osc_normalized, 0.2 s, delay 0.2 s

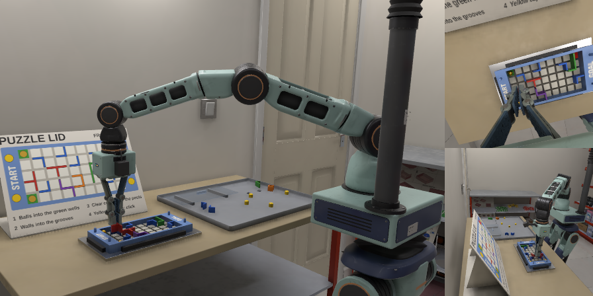R 470 517 73, 1 -1 -100, 0 -100 1, 3. Base. Camera -516 1041 459, 73 -67 -17, -67 -74 3

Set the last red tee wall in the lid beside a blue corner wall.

[0.000, 0.002, -0.012, 0.000, 0.000, 0.000, 1.00, 0.000, 0.000, 0.000]
